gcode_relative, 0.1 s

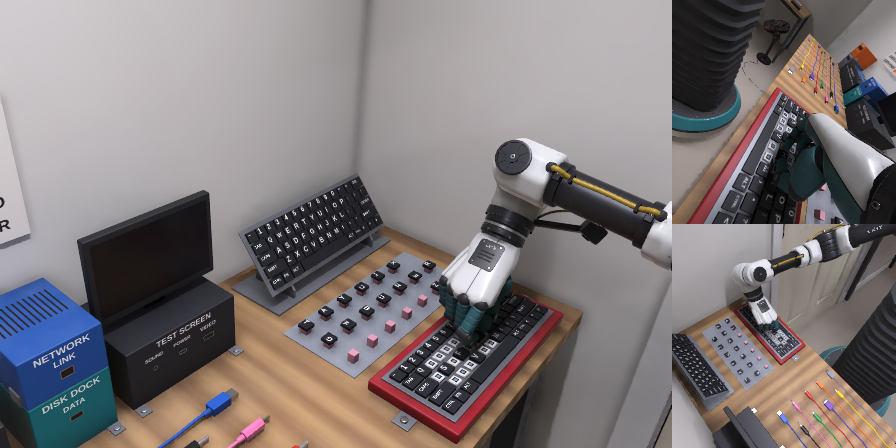R 391 -429 827, 1 1 -100, 11 99 1, 4, tips 17 32 107, 18 59 108, 6 44 66, -10 42 59, -21 40 54. Base. Camera 202 226 1360, 47 -73 -49, -82 -56 5

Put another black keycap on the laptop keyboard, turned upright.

G91 G1 X0.0 Y-0.3 Z-0.8 A0.0 B0.0 C0.0 S0.6
